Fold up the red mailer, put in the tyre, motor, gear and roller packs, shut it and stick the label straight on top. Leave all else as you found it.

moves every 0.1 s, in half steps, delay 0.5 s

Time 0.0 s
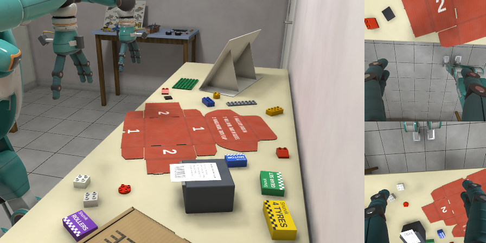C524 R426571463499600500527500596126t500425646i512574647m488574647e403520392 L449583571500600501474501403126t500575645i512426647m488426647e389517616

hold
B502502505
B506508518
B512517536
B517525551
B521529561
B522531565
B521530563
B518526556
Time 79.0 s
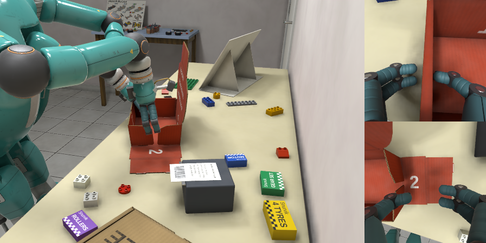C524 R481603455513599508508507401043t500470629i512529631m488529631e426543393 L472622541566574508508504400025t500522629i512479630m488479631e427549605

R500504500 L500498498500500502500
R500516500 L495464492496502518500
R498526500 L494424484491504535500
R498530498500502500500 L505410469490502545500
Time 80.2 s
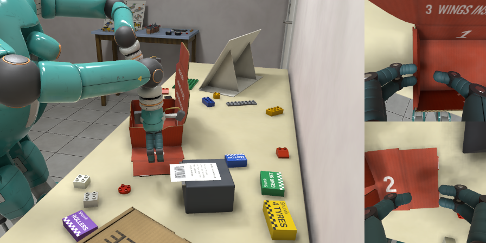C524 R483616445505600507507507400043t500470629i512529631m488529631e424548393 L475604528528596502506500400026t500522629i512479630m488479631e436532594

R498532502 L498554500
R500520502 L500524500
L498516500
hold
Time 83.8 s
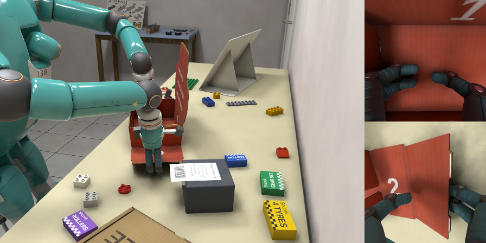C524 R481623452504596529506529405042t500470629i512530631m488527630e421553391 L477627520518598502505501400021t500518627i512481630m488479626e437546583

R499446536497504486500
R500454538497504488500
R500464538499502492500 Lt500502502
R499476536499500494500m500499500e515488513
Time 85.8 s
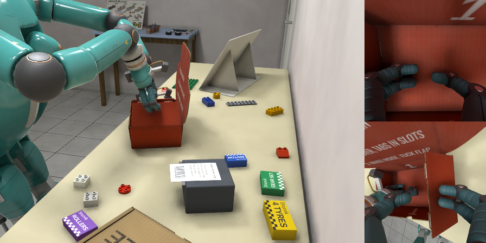C524 R480592487531589534506534406042t500470629i512530631m488528630e430548400 L477627520517598502505501400021t500518627i512481630m488479626e437546583

R509522405518502498500m500502500
R511532408522502496500
R508548415522502498500
R508558421522502498500
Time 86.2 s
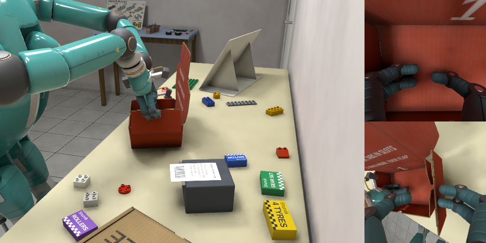C524 R481590467530586542505543410042t500470629i512530631m488527630e417543384 L477627520518598502505501400021t500518627i512481630m488479626e437545583

R509562425522502498500
R507560431520502498500
R506538457512502499500
R503516486
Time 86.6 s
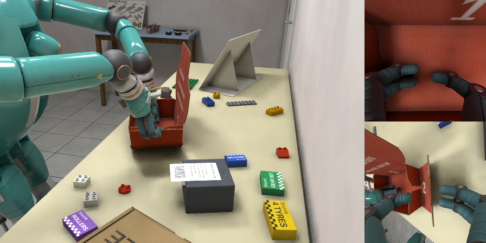C524 R482598446532577556505557418043t500470629i512530631m488529630e402542375 L477627520518598502505501400021t500518627i512481630m488479626e437546583

R502502500
hold
R502504504
R504516520504498502500
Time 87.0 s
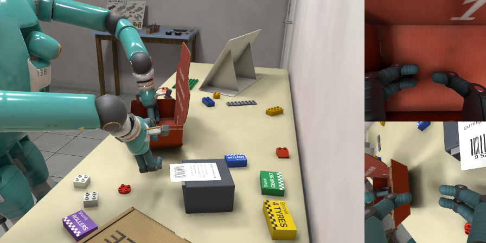C524 R483608434534569564504567426043t500470629i512530631m488529630e395551374 L477627520517598502505501400021t500518627i512481630m488479626e437546583

R506530538510496501500
R506536544512496501500
R506534544512496501500
R502516546512498501500
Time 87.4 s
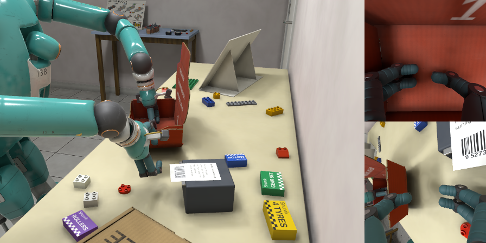C524 R483608434534569564504567425043t500470629i512530631m488529630e395551374 L477627520518598502505501400021t500518627i512481630m488479626e437546583

R498498546512500503500
R498488546514500503500
R497488549514500501500
R497492551514500501500
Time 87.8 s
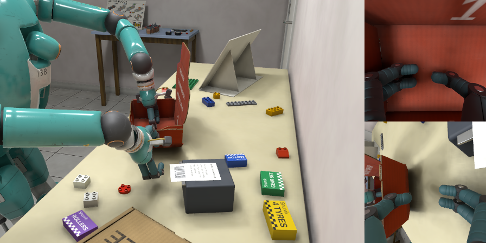C524 R484614443532564570506572431043t500470629i512530631m488529630e398559378 L477627520517598502505501400021t500518627i512481630m488479626e437546583

R497496555516500502500
R497498557516500502500
R496498559516500502500e508524519
R496500559520500502500e504532524
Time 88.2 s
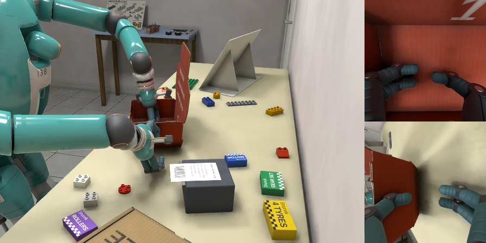C524 R484612453531557576505579439043t500470629i512530631m488529630e399564380 L477627520518598502505501400021t500518627i512481630m488479626e437546583

R496502559520500502500t500499501e501538528
R495498553500504498500e515500507
R496486547475506494500
R496488541459504494500
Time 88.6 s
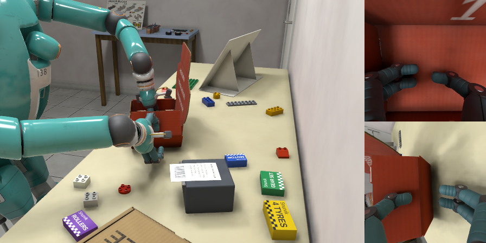C524 R482611465530548583504586449043t500470629i512530631m488529630e400569384 L477627520517598502505501400021t500518627i512481630m488479626e437546583

R494498541453500494500
R493510531455500494500e560440514
R494514517461504494500t500498502
R493518509465506491500m500499501
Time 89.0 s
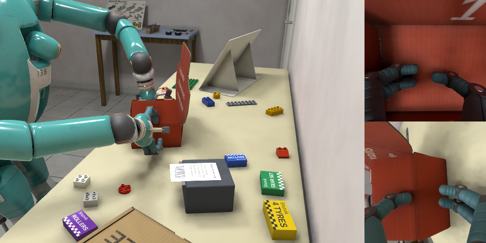C524 R481610477533547582504586449042t500471628i512530631m488529630e404568386 L477627520517598502505501400021t500518627i512481630m488479626e437546583

R491518509465508489500t500499502m500499501
R491522509458508486500e511548535
R491524509450508483500m500498501e509574553
R492530505446508479500t500499500i500499500m500498500e507584568
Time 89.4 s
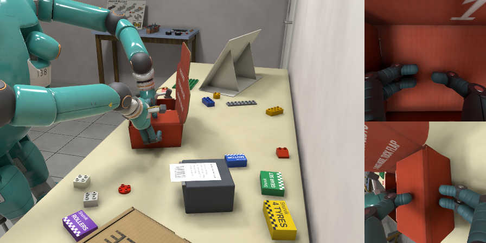C524 R480610482537568563507566425044t500469629i512530631m488530630e415555387 L477627520517598502505501400021t500518627i512481630m488479626e437546583

R496530502448508477500t500503499i500497499m500496499e505578570
R496524500460506484500m500497499e501558554
R498514498481504492500t500504498i500497499
Rm500497499
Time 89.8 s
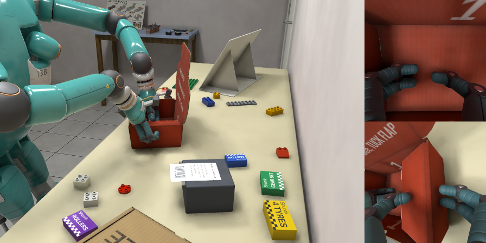C524 R478614483547579539509539408046t500467631i512530631m488531631e418564394 L477627520517598502505501400021t500518627i512481630m488479626e437546583

Rt500505498i500495499m500495499
Rt500503499
Rt500502500i500497500m500497500
Rt500500501i500499500m500498500
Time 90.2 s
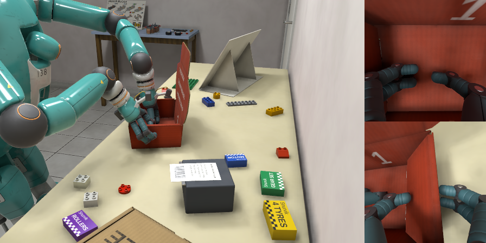C524 R477617483558580516509513401043t500469630i512528630m488530631e418575404 L477627520517598502505501400021t500518627i512481630m488479626e437546583

Rm500499500
R500512500492502497500t500504499i500496499m500495499e497512512
R500522498479502490500t500507498i500493498m500493498e493532529
R500526496475502486500t500508498i500492498m500492498e483542532
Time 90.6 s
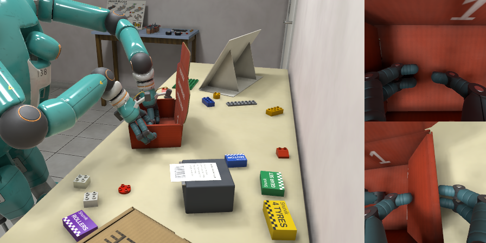C524 R477617483558580515509512401040t500471629i512526630m488528630e418575404 L477627520518598502505501400021t500518627i512481630m488479626e437546583

R500524496481500486500t500507498i500492498m500493498e476544524
R500516496489500489500t500505499i500492498m500493498e475534514
R500510496493500495500t500504499i500492498m500493498e479524508
R502502496498500498500t500505499i500491498m500493499e484516506
R502502496t500506499i500491498m500493499e486514501
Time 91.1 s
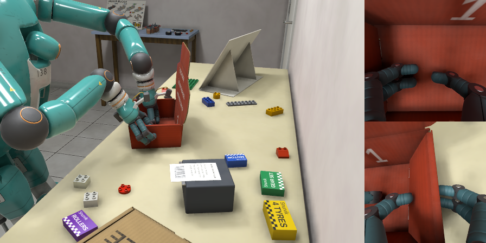C524 R477619482562578507509503400034t500474628i512525630m488526630e416580408 L477627520518598502505501400021t500518627i512481630m488479626e437546583

R502500496t500507498i500491498m500493499e486514501
R501500494502500500500t500508497i500490497m500493498e482512500
R503500494506500499500t500510496i500489496m500492497e480512498
R503498494508500501500i500490496e480512496
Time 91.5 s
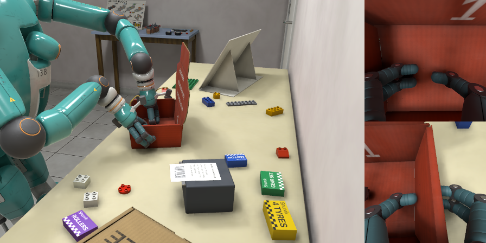C524 R477621481567574502509495401024t500479628i512520629m488520628e412585410 L477627520517598502505501400021t500518627i512481630m488479626e437546583

R503498494508502501500t500511495i500490496e483510496
R503498494508502501500t500510495i500492496m500495498
Rt500511495i500492496m500494498
R503500494502500500500t500512493i500491495m500493497
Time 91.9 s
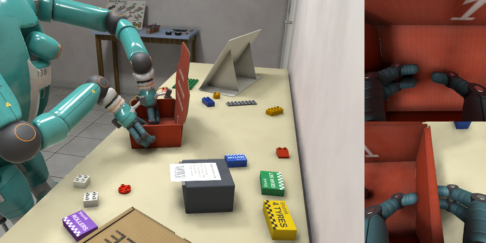C524 R477621480567574503509496400020t500480629i512517630m488517629e408588410 L477627520517598502505501400021t500518627i512481630m488479626e437546583

Rt500513493i500490495m500492496
Rt500516491i500488494m500489495
hold
R502500496502502500500i500488494
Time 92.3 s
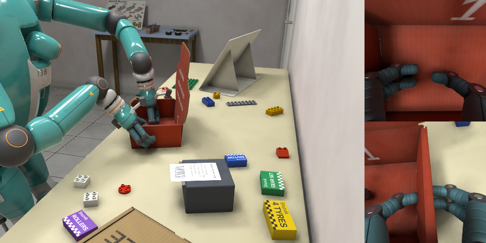C524 R477621480566574508509503400017t500481629i512515629m488515629e406589409 L477627520518598502505501400021t500518627i512481630m488479626e437546583

R503498494510502501500e481508494
R503496494514500501500m500490495
R504494496514500501500e473512495
R504494496510500501500
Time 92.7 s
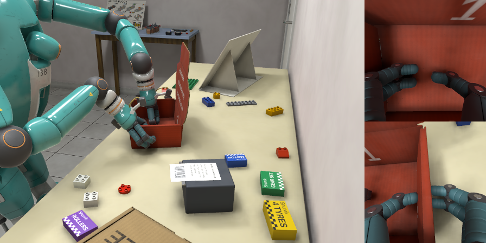C524 R477621479566574509509504401016t500481630i512514630m488515629e405589408 L477627520518598502505501400021t500518627i512481630m488479626e437546583

hold
hold
R502496496502502500500
R503494494504502500500
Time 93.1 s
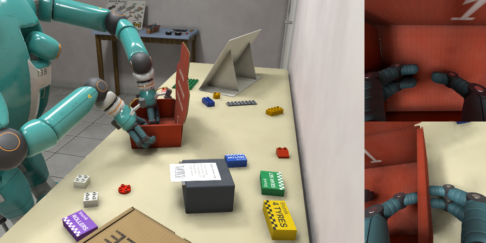C524 R477621479566574515509512401013t500483630i512512630m488514629e401591407 L477627520518598502505501400021t500518627i512481630m488479626e437545583

R503494490504500500500
R503494488506500499500
R505494485
R505494485
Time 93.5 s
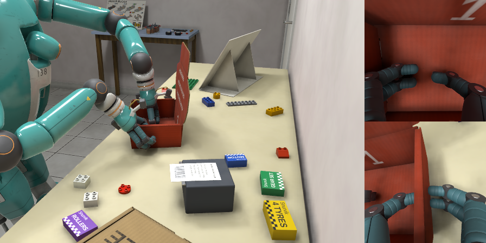C524 R477621479565574517509515402013t500483630i512511629m488514629e400591407 L477627520518598502506501400021t500518627i512481630m488479626e437545583

R505494487502502500500
Rt500515490i500493496m500492496
hold
hold
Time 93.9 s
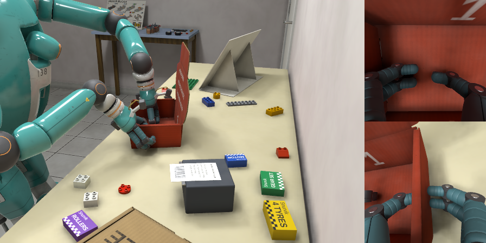C524 R477620479565573520509518402012t500483630i512510629m488513629e399591406 L477627520518598501505500400021t500519627i512481630m488480626e437545583

hold
R504500496494500499500t500515489 Lt500502502i500498501m500498504
R504502500486500499500 L496516502t500506502i500495501m500495504
R502502502480502498500 L496488502498498500500t500510502i500491501m500492504
R502502502478502498500t500514490 L496456500t500512503i500490501m500491504
